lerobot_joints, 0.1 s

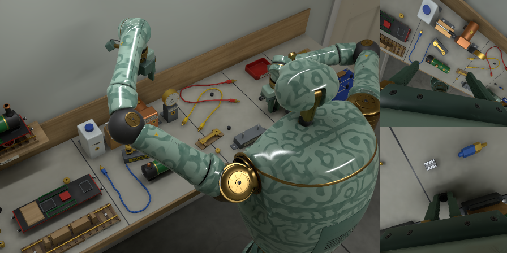R joints 96 54 -102 118 -126 95 -138, 424 -235 15, -1 -1 -100, -10 -100 1, 19. L joints 138 43 -108 83 163 -130 106, 505 284 317, 0 0 -100, 35 -94 0, 110. Torso joints 299. Base. Camera -502 758 1380, 55 -37 -75, -53 -85 2
{"right_j1.pos": 96.5, "right_j2.pos": 54.1, "right_j3.pos": -101.7, "right_j4.pos": 118.5, "right_j5.pos": -126.1, "right_j6.pos": 94.7, "right_j7.pos": -137.8, "right_grip.pos": 17, "left_j1.pos": 138.3, "left_j2.pos": 43.2, "left_j3.pos": -108.3, "left_j4.pos": 83.0, "left_j5.pos": 163.5, "left_j6.pos": -129.5, "left_j7.pos": 105.8, "left_grip.pos": 100, "t1.pos": 298.9, "forward.pos": 0.0, "left.pos": 0.0, "turn_left.pos": 0.0}

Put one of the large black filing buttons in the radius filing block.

{"right_j1.pos": 97.2, "right_j2.pos": 54.2, "right_j3.pos": -101.5, "right_j4.pos": 118.8, "right_j5.pos": -125.7, "right_j6.pos": 95.4, "right_j7.pos": -137.9, "right_grip.pos": 0, "left_j1.pos": 138.3, "left_j2.pos": 43.2, "left_j3.pos": -108.3, "left_j4.pos": 83.0, "left_j5.pos": 163.5, "left_j6.pos": -129.5, "left_j7.pos": 105.8, "left_grip.pos": 100, "t1.pos": 298.9, "forward.pos": 0.1, "left.pos": 0.0, "turn_left.pos": 0.0}
